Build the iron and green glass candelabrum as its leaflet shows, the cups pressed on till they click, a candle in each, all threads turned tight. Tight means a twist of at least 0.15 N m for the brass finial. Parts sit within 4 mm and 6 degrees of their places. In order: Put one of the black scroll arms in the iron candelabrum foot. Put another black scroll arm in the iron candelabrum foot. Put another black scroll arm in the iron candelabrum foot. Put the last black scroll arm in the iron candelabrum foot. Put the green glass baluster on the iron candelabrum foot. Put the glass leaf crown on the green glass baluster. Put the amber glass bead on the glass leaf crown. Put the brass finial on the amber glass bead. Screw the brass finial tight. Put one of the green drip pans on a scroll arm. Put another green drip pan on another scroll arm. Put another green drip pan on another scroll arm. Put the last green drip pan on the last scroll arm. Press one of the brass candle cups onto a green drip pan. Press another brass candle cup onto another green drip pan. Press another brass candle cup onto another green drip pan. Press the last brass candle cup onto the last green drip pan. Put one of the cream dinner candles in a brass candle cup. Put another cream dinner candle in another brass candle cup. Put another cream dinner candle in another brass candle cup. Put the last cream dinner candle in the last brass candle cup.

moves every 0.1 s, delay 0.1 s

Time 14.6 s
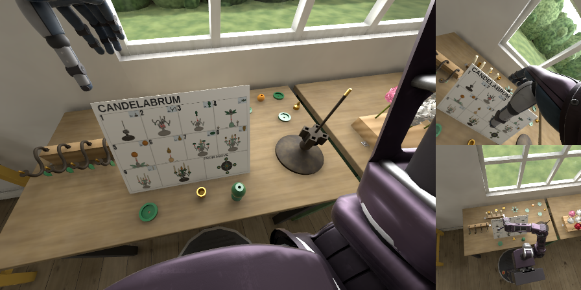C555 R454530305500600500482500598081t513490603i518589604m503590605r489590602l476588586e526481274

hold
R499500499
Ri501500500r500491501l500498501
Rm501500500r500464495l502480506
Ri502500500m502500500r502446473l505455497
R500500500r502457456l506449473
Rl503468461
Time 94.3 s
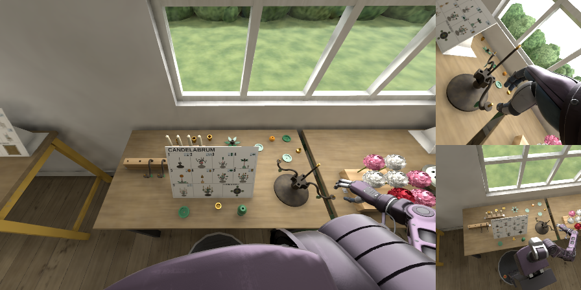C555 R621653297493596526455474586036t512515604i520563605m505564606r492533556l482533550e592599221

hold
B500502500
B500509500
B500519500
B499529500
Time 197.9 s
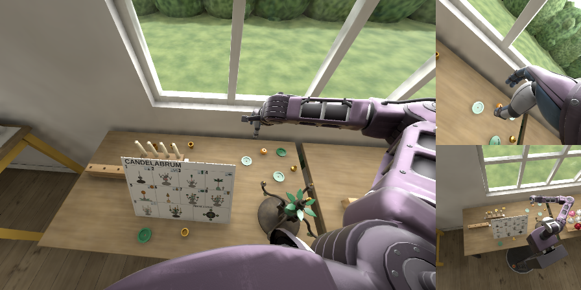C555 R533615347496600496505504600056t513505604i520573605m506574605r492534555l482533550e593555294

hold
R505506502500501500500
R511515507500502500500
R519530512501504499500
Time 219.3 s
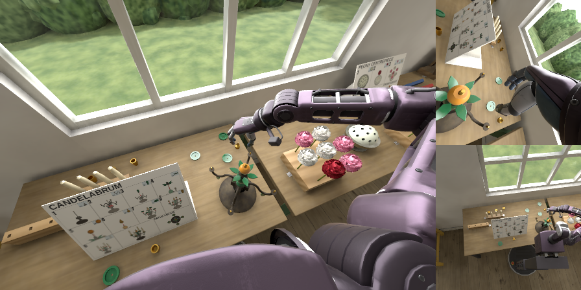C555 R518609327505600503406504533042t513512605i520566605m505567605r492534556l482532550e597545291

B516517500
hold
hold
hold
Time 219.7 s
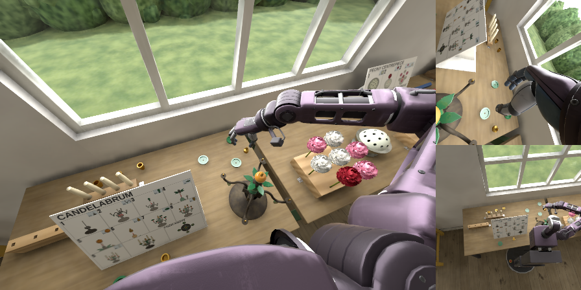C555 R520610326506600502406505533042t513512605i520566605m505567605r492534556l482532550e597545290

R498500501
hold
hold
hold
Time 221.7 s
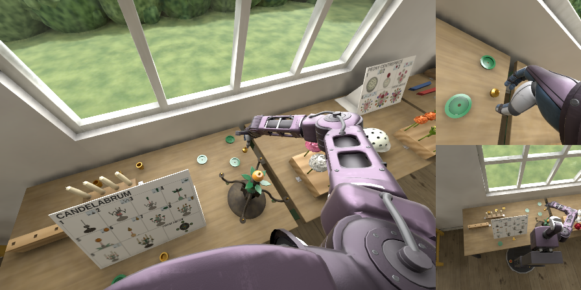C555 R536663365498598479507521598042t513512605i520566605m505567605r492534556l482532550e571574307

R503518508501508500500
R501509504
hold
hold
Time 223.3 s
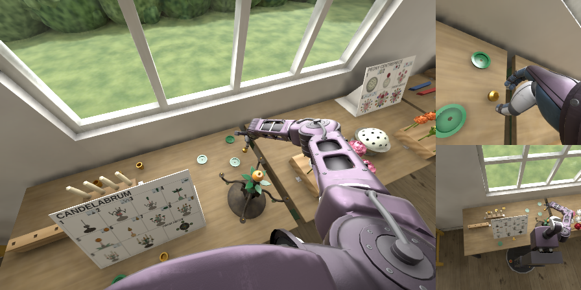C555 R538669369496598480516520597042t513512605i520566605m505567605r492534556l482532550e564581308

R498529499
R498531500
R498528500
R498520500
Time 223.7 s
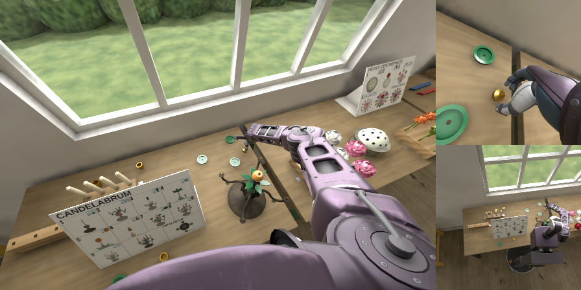C555 R537679369496598480516521596042t513512605i520566605m505567605r492534556l482532550e556588307

R499510499
hold
R500500499
hold
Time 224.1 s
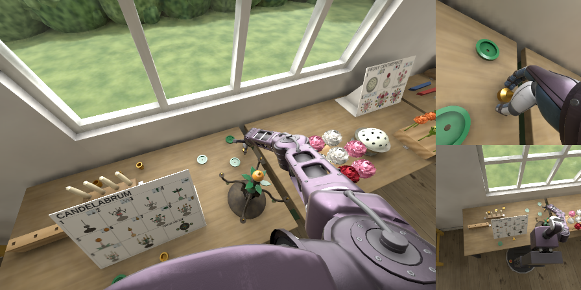C555 R537684369496598480516520597042t513512605i520566605m505567605r492534556l482532550e551593306

hold
hold
Rt500512500i500488500m500488500
hold
Rt500506500i500494500m500494500
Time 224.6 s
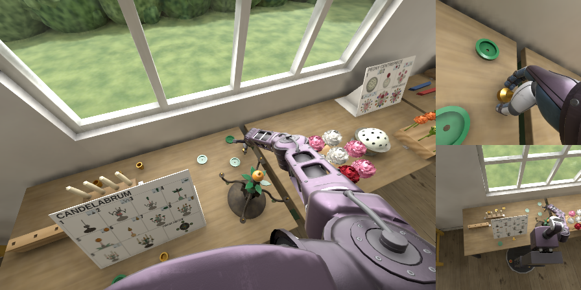C555 R537684369496598480516520597037t513515605i520564606m505564606r492534556l482532550e550593306

Rt500507498i500497499m500497499r500500499
Rt501514496i499494498m500494497r500500498l500500498
Rt502521493i499490497m500491496r500500497
Rm500490496l501500498
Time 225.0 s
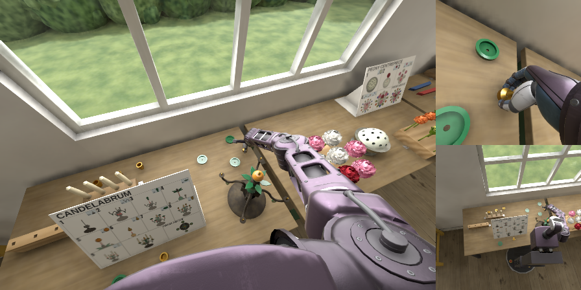C555 R537684369496598480516520597023t513522605i520557605m505558605r492534555l482532550e550593306

Ri499490497m500490496r500500498l501500498
Rt501515496i498491498m500491497r500500498
Rt501511497i499493498m500492497r500500498l500500498
Rt501512497r500500498l500500498
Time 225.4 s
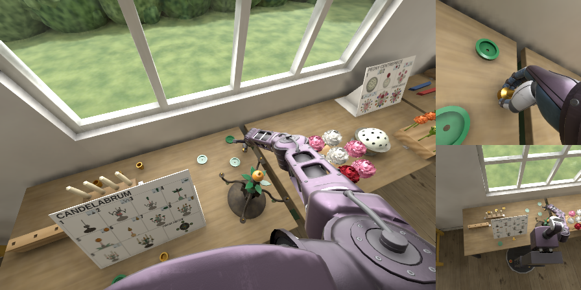C555 R537685369496598480516520597020t513524604i520556605m505557605r492534552l483533547e550593306

R499497499i499493498r500500498
R499490499500499500500m500493498r500500498l500501498
R498479498500496500500e521479508
R494464494500488500500e534465510
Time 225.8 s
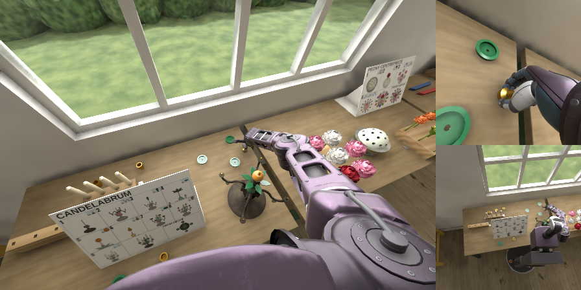C555 R537684369496598480516520597021t513523604i520556605m505557605r492533549l483533545e552592306

R490452489499479500500t501514496m499492497r499501499l500501499
R486445484499470500500t501516495i499492498m499491497
R483445482499465500500t501518494i499491497m499490496
R481448480500461500500t502519493m500490496r500501499l500501499
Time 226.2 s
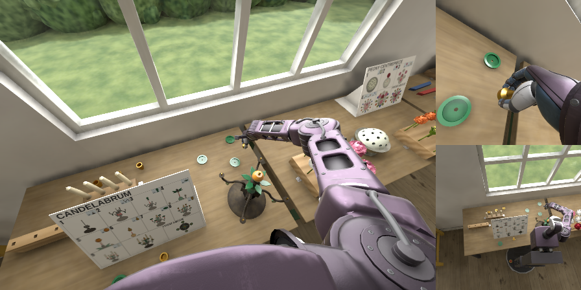C555 R534668366501598480493521598020t513524604i520556605m505557605r492534548l482534543e565578308

R480451480499461500500i498490497
R479452479499461500500t501518494r500501499e517467499
R479453479499461501500e513470499
R478454478499463501500e509474499
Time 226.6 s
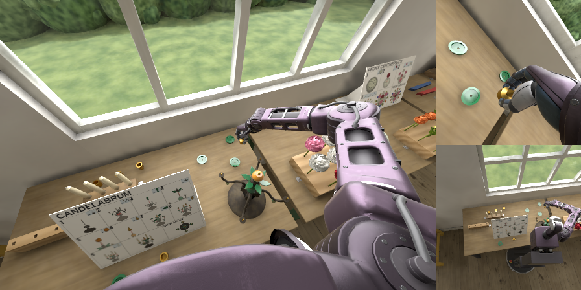C555 R527649359512598483447521582020t513524604i520556605m505557605r492535547l482535542e575565308

R479455478499466501500
R480460480499473500500
R482467482499479500500
R485476486499486500500
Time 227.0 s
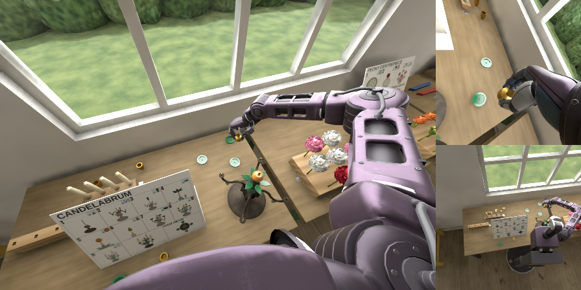C555 R520633352517598489417520552020t513524604i520556605m505557605r492535547l482535542e578557307

R489484489500491500500
R494492493500495500500
hold
hold
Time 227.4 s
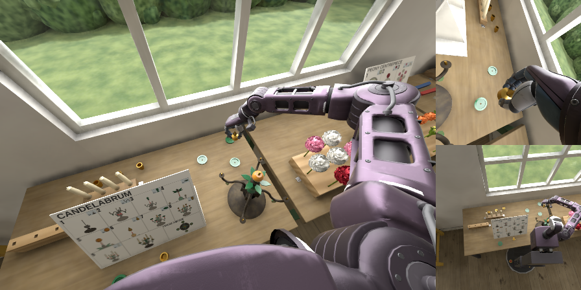C555 R516627348519598491410521539020t513524604i520556605m505557605r492535547l482535542e579554307

hold
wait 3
R498499499
hold
hold
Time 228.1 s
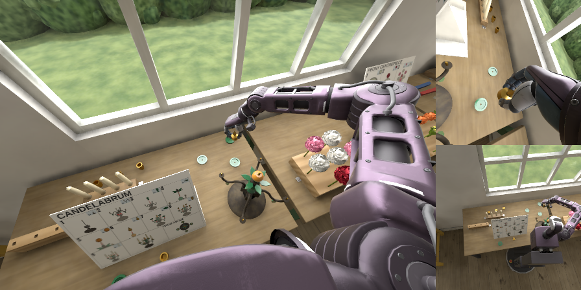C555 R516627348519598491410521539020t513524604i520556605m505557605r492535547l482535542e578554307

hold
R499499498 B499499500
B494494500
B485485500
B475474500
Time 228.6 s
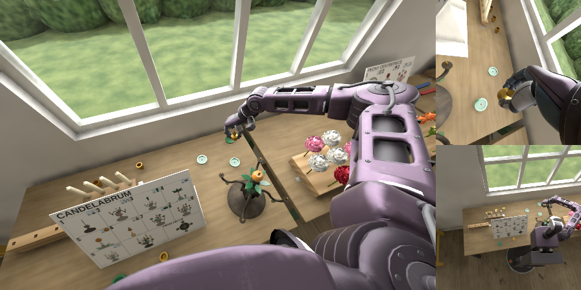C555 R516627347519598491410521539020t513524604i520556605m505557605r492535547l482535542e579554307

B466465500
B460460499
B458458499
B459459500
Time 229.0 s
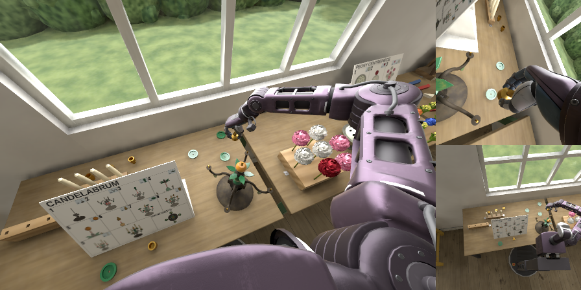C555 R516626347519598491410521539020t513524604i520556605m505557605r492535547l482535542e579554307

B465464500
B472471500
B483482500
B493493500
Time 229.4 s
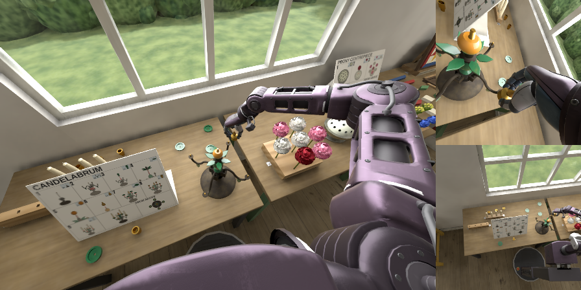C555 R515626348518598491410520539020t513524604i520556605m505557605r492535547l482535542e577554308

hold
hold
hold
hold
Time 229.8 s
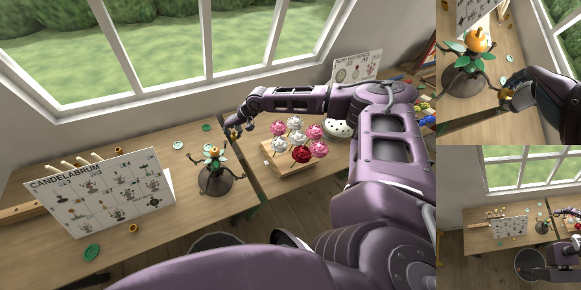C555 R515627347519598491410521539020t513524604i520556605m505557605r492535547l482535542e578554308

hold
hold
hold
hold
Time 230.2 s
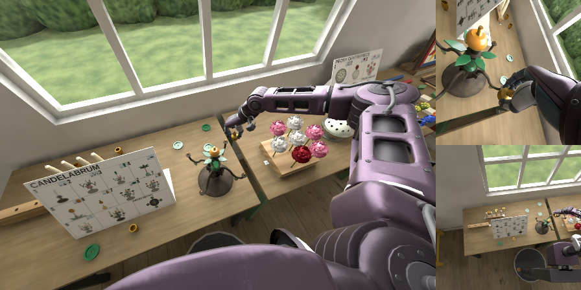C555 R516627348519598491410520539020t513524604i520556605m505557605r492535547l482535542e578554307

hold
hold
R498490497500494500500
R495481494500487500500
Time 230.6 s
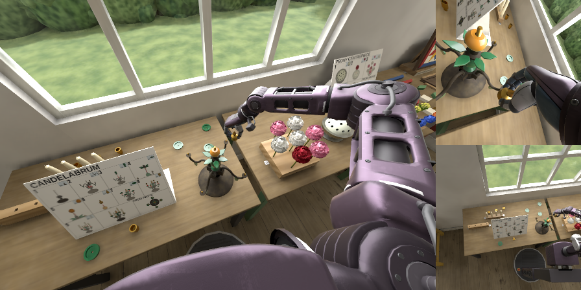C555 R516627348519598491410521539020t513524604i520556605m505557605r492535547l482535542e578554307

R491473490500478500500
R487470485500470500500t500517494m500489495r500501500
R483471481500464500500
R480474478500460500500
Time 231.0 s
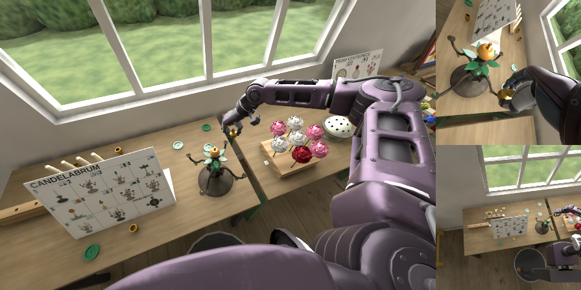C555 R513618345520598496403521515020t513524604i520556605m505557605r492535547l482535542e578552307

R479477477500459500500
R479480476500459500500
R479482476499461500500
R479485475499464500500
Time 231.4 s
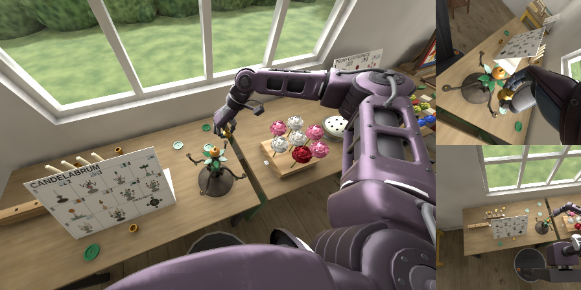C555 R506609337519598508409521464020t512524604i520555605m505556605r492536547l482535542e573550311

R479487477500469500500e477482509
R481491478500474500500e478479508
R485495482500481499500e482484506
R488499485499488500500e487494504
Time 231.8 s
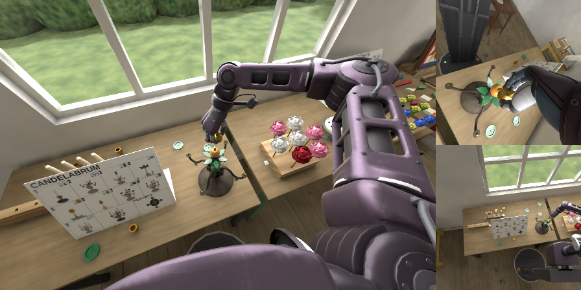C555 R498605329514598515432521429020t512524604i520555605m505556605r492536547l482535542e565546314

R493500492500494500500
Rt502518494i499492498
hold
hold
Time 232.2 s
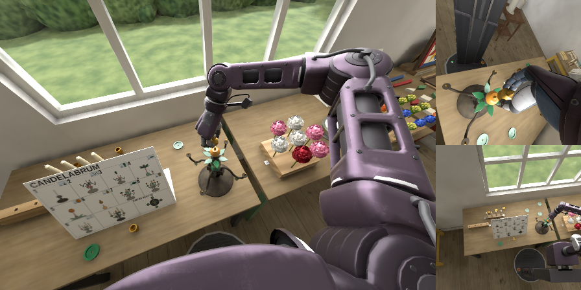C555 R495604326512598516441520422020t512524604i520555605m505556605r492536547l482535542e561543315

hold
hold
hold
R500504499496500502500
R501508500493500504500
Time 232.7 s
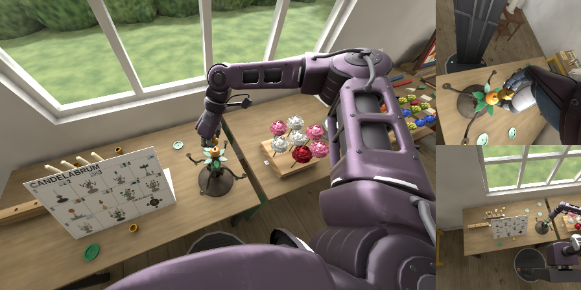C555 R495604326512598516441520422020t512524604i520555605m505556605r492536547l482535542e561543315

R502511500493500505500
R502510500495500504500
R500507499
hold
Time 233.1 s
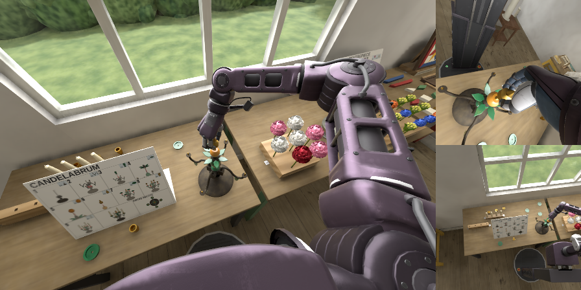C555 R496608326507599508440511420020t512524604i520555605m505556605r492536547l482535542e562548315

hold
hold
hold
R500500499
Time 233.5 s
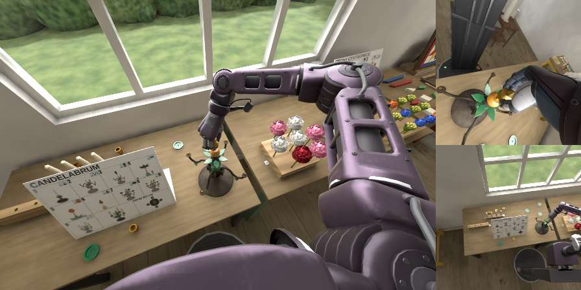C555 R496609326506600507440510420020t512524604i520555605m505556605r492536547l482535542e562549315

R500502499
R499504499
R499505498
R499506498
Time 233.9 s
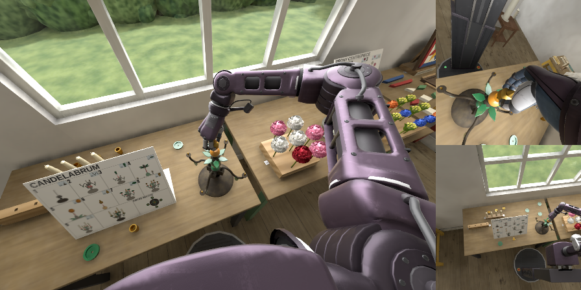C555 R496610326506600507440510420020t512524604i520555605m505556605r492536547l482535542e562550315

R499505498t503518494i499491497
R499499499
hold
hold
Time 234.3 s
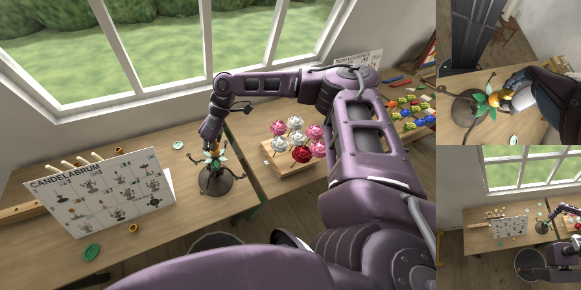C555 R496611326506600508440510420019t514524604i520555605m505556604r492536547l482535542e562550316

hold
hold
hold
R499496498
R499494499
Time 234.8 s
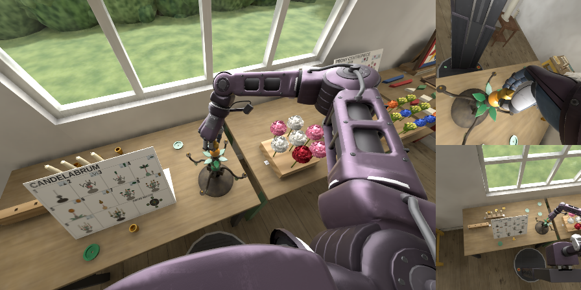C555 R496611326506600507440510420019t514524604i520555605m505556604r492536547l482535542e562550315

hold
hold
hold
Rt500518495m500491497
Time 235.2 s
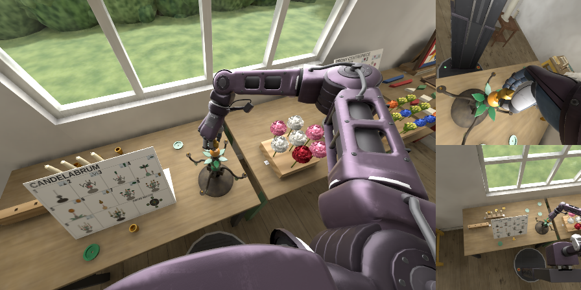C555 R496609326506600507440510420019t514524604i520555605m505556604r492536547l482535542e562550315

R499501498498500499500
R498503498497500499500e495497501
R498505498e494495502
R498505499e497497501
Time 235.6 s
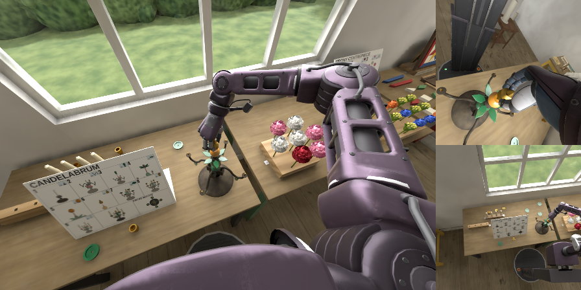C555 R496610326507600505440508420020t513524604i520555605m506556605r492536547l482535542e561549316

R499505499e497498501
R499499499e500500500
Re500500500
Rt502519494
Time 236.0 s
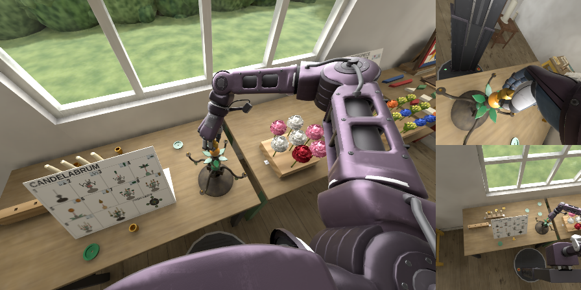C555 R496610326507600505440508420019t513523604i520555605m506556605r492536547l482535542e560548316

hold
hold
hold
R499497498
R499494499
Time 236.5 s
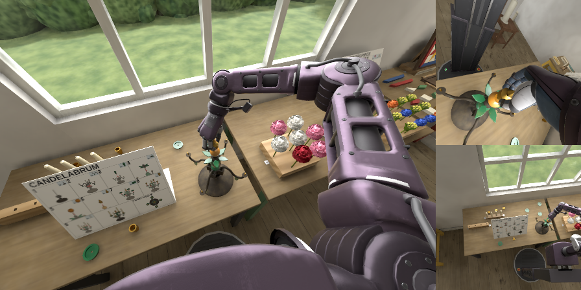C555 R496610326507600505440508420019t513524604i520555605m506556605r492536547l482535542e561548316

hold
hold
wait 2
R500501498501500501500
R502503498503500502500
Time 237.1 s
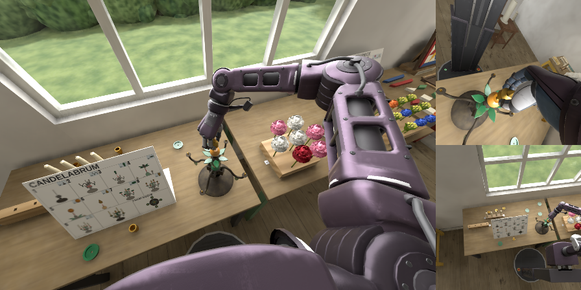C555 R496609326507600505440508420019t513524604i520555605m506556605r492536547l482535542e561547316

R502505498
R501505498501500501500
R499505499
R499499499
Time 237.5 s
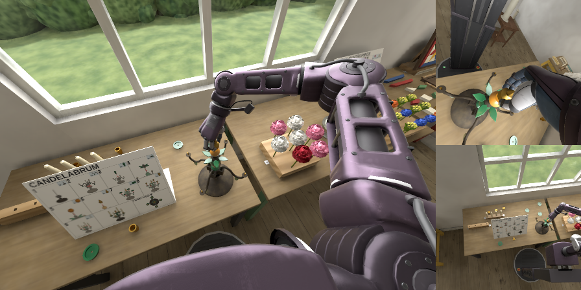C555 R496610326505600507440509420019t513524604i520555605m506556605r492536547l482535542e562548315

hold
hold
hold
hold
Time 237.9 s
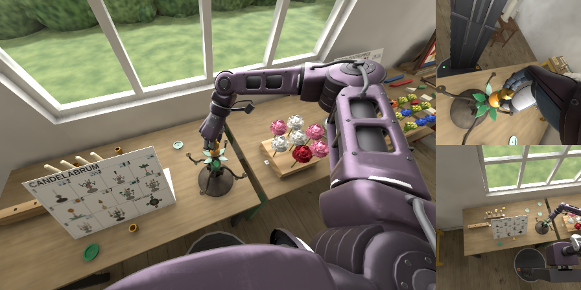C555 R496610326505600507440508420019t513524604i520555605m506556605r492536547l482535542e563548315

hold
R499497499
R499495499t503519494i498492498m499490496
hold
